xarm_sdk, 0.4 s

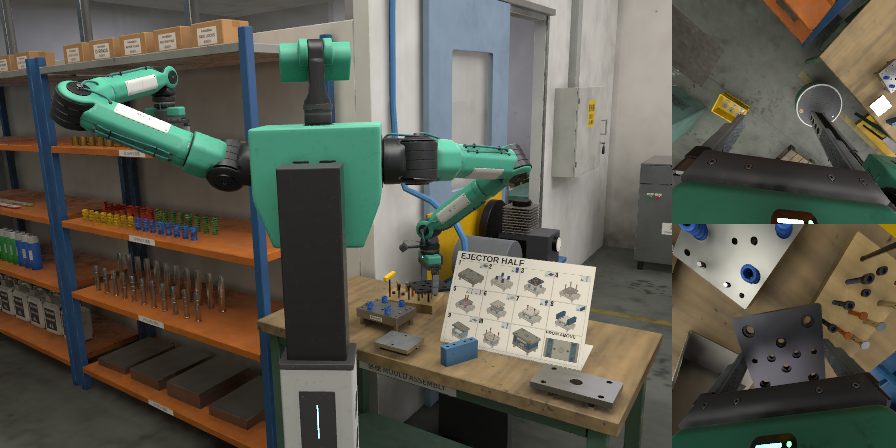R 517 -307 116, 0 0 -100, 96 26 0, 106. L 302 503 643, 0 0 -100, 0 -100 0, 110. Base. Camera -1424 -196 773, 97 11 -22, 10 -99 -4
right.set_servo_cartesian([517.1, -307.0, 115.8, 179.8, 0.1, 105.3])
right.set_gripper_position(819)
left.set_servo_cartesian([301.6, 502.9, 642.7, 180.0, 0.1, 0.0])
left.set_gripper_position(850)
base.move(0.0, 0.0, 0.0)

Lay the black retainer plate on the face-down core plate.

right.set_servo_cartesian([486.5, -241.9, 120.2, 179.9, 0.1, 122.4])
right.set_gripper_position(742)
left.set_servo_cartesian([300.9, 503.4, 642.6, 179.9, 0.1, 0.0])
base.move(0.1, 0.3, 0.0)
